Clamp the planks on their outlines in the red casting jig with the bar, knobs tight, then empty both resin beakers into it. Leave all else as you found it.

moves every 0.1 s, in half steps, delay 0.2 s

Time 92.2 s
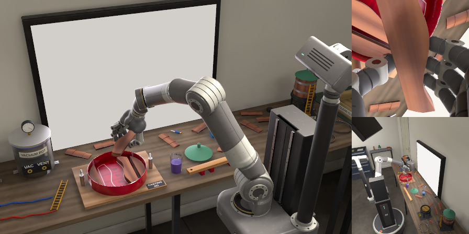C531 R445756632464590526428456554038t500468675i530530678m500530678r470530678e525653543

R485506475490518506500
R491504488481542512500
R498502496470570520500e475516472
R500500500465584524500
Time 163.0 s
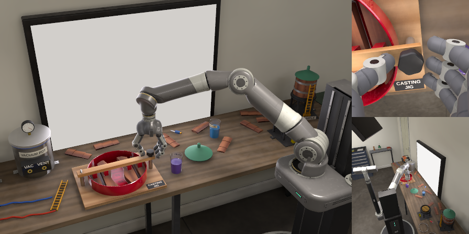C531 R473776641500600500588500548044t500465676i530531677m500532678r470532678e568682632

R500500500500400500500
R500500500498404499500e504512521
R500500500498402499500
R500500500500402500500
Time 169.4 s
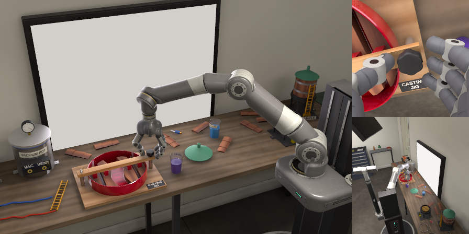C531 R473776641500600500600500509047t500464676i530532678m500535679r470532678e565679618

R500500500500450500500r500501500
R500500500500412500500
R500500500500398500500r500501500e506504526
R500500500500398500500
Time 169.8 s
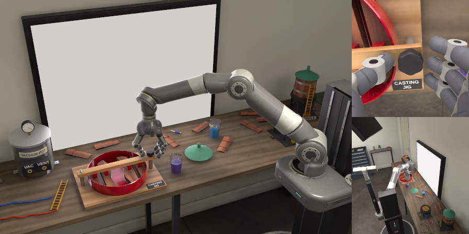C531 R473776641500600500590500543047t500464676i530534678m500534679r470533678e566679620

R500498500500400500500
R500500500500400500500
R500500500500398500500
R500500500500398500500e506506526
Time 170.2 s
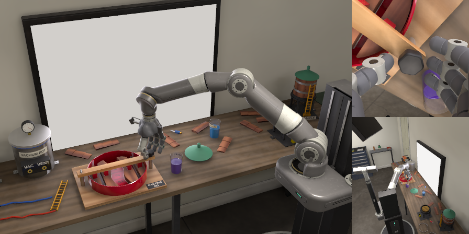C531 R473776641500600500534500594047t500464676i530534678m500534679r470534678e567680625

R500500500500398500500
R502500501500400500500
R500500500500400500500
R500500500500400500500
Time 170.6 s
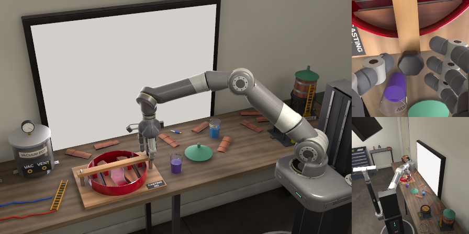C531 R473776641500600500449500586047t500464676i530534678m500534679r470534678e568681630

R500500500500400500500
R501500498500398500500e503510523
R501500498500398500500
R501500503500398500500
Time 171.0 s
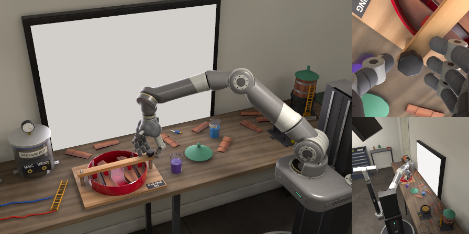C531 R473776641500600500403500526047t500464676i530534678m500534679r470534678e569683633

R499498502500400500500
R499498497500400500500
R501500498501416498500e501514522
R502502501501454498500
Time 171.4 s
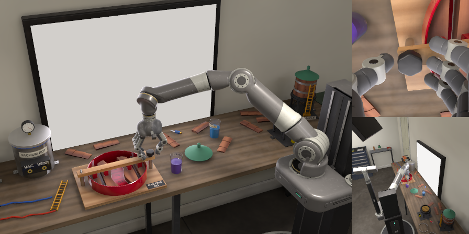C531 R473776641500600500412500453047t500464676i530534678m500534679r470534678e569684637

hold
hold
hold
hold
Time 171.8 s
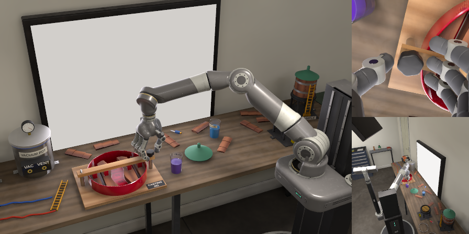C531 R473776641500600500419500442047t500464676i530534678m500534679r470534678e569686639

R498498503500498500500
R496496507500496500500
R495498509500494500500
R495498509500494500500
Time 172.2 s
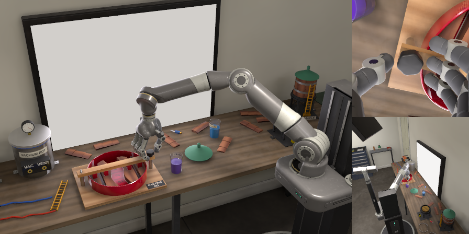C531 R473776642500600500419500441047t500464676i530534678m500534679r470534678e569686639

R497498510500494500500
R497498510500496500500
hold
hold
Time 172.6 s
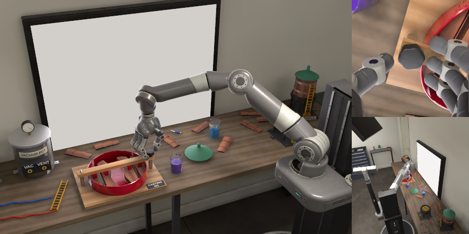C531 R472775644500600500422500438047t500464676i530534678m500534679r470534678e569687639

hold
R500498500t500509500i500492500m500491500r500492500
Rt500513500i500488500m500487500r500488500
Ri500488500m500487499r500488500
Rt500506500i500490500m500498499r500490500
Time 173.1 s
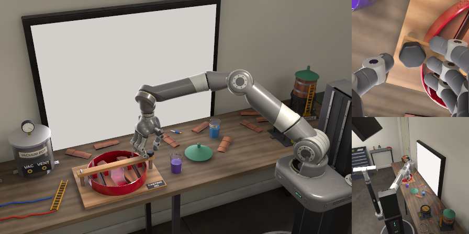C531 R472775644500600500422500438040t500467676i530531678m500531679r470531678e568687639

Rt500506500i500495500m500500499r500495500
Rt500502499i500500499m500497499r500501500
Rt500512496i500496498m500490498r500497499
Rt500518492i500491496m500486496r500493497
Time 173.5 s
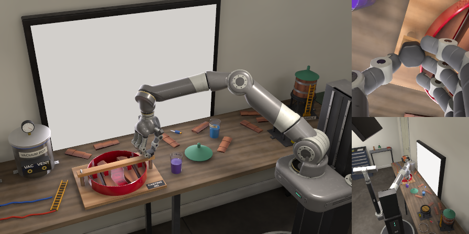C531 R472775644500600500422500438028t500476676i530523678m500527679r470521678e568687639

R500500500500502500500t500519492i500489497m500485496r500491497
R501500498500508500500t500519493i500489497
R501500498500514500500t500518493i500489497m500485496
R503502499500522500500t500519492
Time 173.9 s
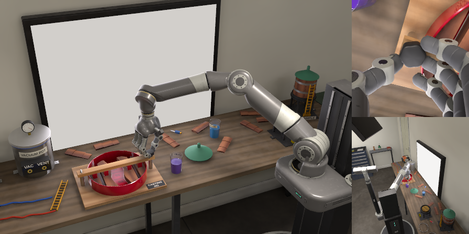C531 R472775644500600500419500441024t500478675i530522678m500526679r470513675e568687639

R503504499500530500500
R503504499500534500500i500488496m500484495r500499499
R503504499500536500500t500521491i500487496m500483495r500498499
R503506499500536500500t500523490i500486495m500482494r500497499
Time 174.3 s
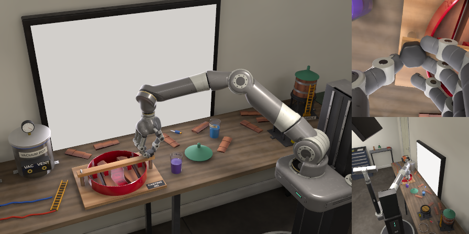C531 R472775644500600500409500458024t500478675i530522678m500526679r470512675e569686639

R504506498501536498500
R504504498501536498500
R504504498500536500500t500522491e502498501
R504504498500536500500
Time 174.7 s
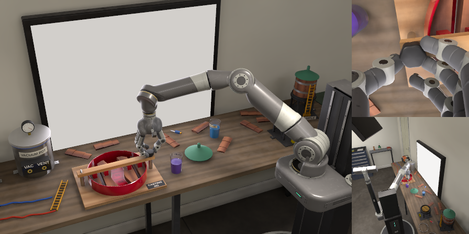C531 R473776644500600500401500487024t500478675i530521677m500525678r470509674e569685638

R502504497501536498500
R502504497501536498500
R502504497500536500500
R502504497500538500500
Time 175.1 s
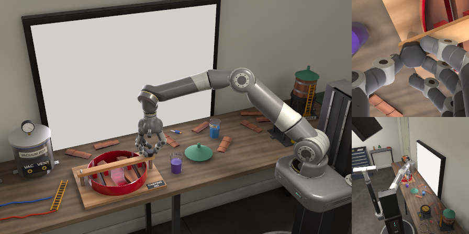C531 R474776644500600500401500511024t500478675i530521677m500525678r470509674e570684637

R502504497500538500500
R502504497500536500500
R500504496499536497500t500521491i500487496m500483495r500501500
R500504496499538497500
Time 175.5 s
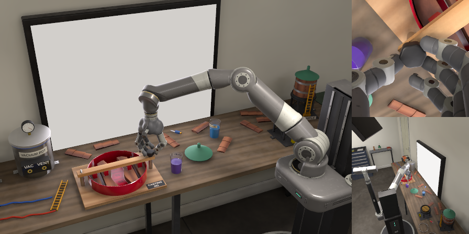C531 R475776644499600500407499538023t500478675i530521677m500525678r470509674e571682636

R500504496500538500500e500498500
R500504496500538500500
R500504496500538500500
R500504493501538498500
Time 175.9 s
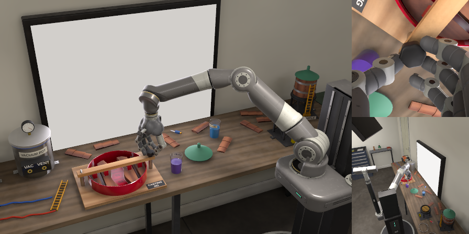C531 R475776643500600500421500562023t500478675i530521678m500525678r470510674e571681635

R500504493501538498500
R499504495500538500500
R499504495500540500500
R497504494500540500500
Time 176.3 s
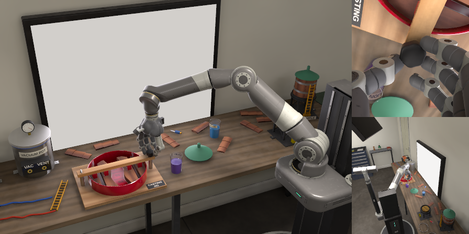C531 R476776643500600500443500582022t500479675i530521678m500524678r470510674e571680633

R495504493498538499500
R495504493498534499500
R495504493500530500500
R496504495501524498500t500519492i500487496m500486495
